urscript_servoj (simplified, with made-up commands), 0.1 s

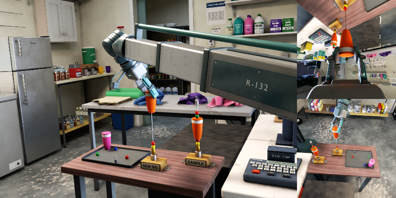R joints 27 100 149 149 -36 -100 87, 652 -449 1071, -29 -50 -82, 86 -50 1, 39. Torso joints 636. Camera 169 520 1229, 45 -88 -16, -89 -45 -5
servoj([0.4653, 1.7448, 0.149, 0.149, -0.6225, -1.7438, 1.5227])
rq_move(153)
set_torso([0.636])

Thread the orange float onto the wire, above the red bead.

servoj([0.4655, 1.6770, 0.145, 0.145, -0.6158, -1.6880, 1.5624])
rq_move(168)
